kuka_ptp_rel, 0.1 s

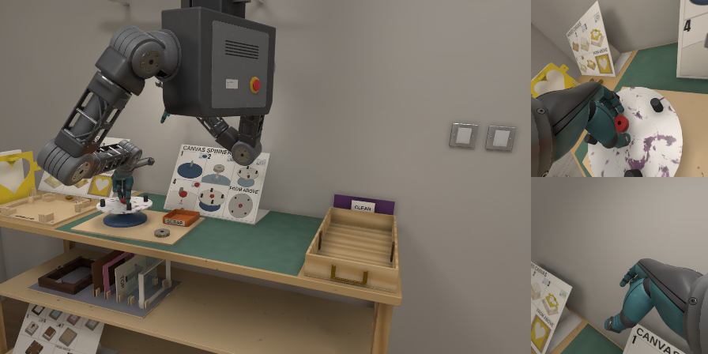R joints 9 12 -17 133 -29 -97 71, 515 -249 388, 52 6 -85, 50 -83 25, 48, tips 15 3 124, 15 90 125, 6 44 74, -10 40 66. L joints 24 27 -66 102 4 -62 51, 440 19 96, 1 1 -100, -94 34 0, 43, tips 15 -18 124, 24 -76 125, 6 -76 125, -10 -41 66. Torso joints 607. Base. Camera -767 862 533, 55 -81 -23, -82 -57 5

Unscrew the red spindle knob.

L: PTP_REL {A1 4.06, A2 1.82, A3 -3.09, A4 -1.32, A5 9.92, A6 5.25, A7 -11.51}
L: GRIP(42.7)
